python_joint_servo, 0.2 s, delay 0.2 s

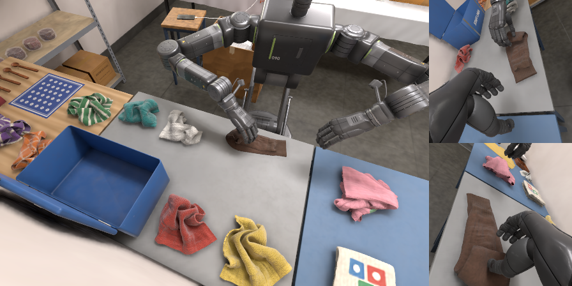R joints 82 57 -78 119 81 -46 -1, 461 -102 833, 8 15 -98, 46 87 17, 44, tips 15 17 125, 21 76 125, 4 76 126, -13 77 122, -28 79 109. L joints 96 58 -72 104 109 -72 -29, 478 189 927, 0 0 -100, -26 97 0, 55, tips 14 -12 125, 21 -82 125, 4 -82 126, -13 -82 122, -28 -85 109. Torso joints 181. Base. Camera 964 -108 1514, -53 -14 -84, -25 97 0
right.servo_j([1.431, 0.987, -1.355, 2.082, 1.413, -0.795, -0.019])
right.gripper.move(0.044)
right.move_thumb(0.015, 0.017, 0.125)
right.move_index(0.021, 0.076, 0.125)
right.move_middle(0.004, 0.076, 0.126)
right.move_ring(-0.013, 0.077, 0.122)
right.move_little(-0.028, 0.079, 0.109)
left.servo_j([1.672, 1.015, -1.260, 1.823, 1.908, -1.256, -0.511])
left.gripper.move(0.055)
left.move_thumb(0.014, -0.012, 0.125)
left.move_index(0.021, -0.082, 0.125)
left.move_middle(0.004, -0.082, 0.126)
left.move_ring(-0.013, -0.082, 0.122)
left.move_little(-0.028, -0.085, 0.109)
torso.move(0.181)
base.move(0.000, 0.000, 0.000)

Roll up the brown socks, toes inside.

right.servo_j([1.455, 1.002, -1.340, 2.092, 1.453, -0.801, -0.026])
right.move_thumb(0.016, 0.017, 0.125)
right.move_little(-0.027, 0.079, 0.109)
left.servo_j([1.670, 1.015, -1.261, 1.822, 1.908, -1.255, -0.512])
left.move_thumb(0.015, -0.011, 0.125)
left.move_ring(-0.012, -0.083, 0.122)
